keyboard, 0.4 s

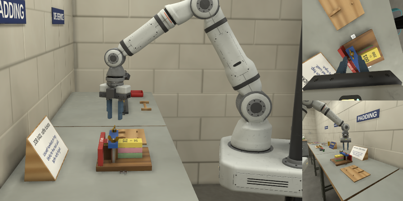R -133 343 1344, -1 100 0, 94 1 -34, 32. Base. Camera 502, 0 20 98, 100 -1 0

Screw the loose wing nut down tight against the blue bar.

> d70 r58 s7 z51
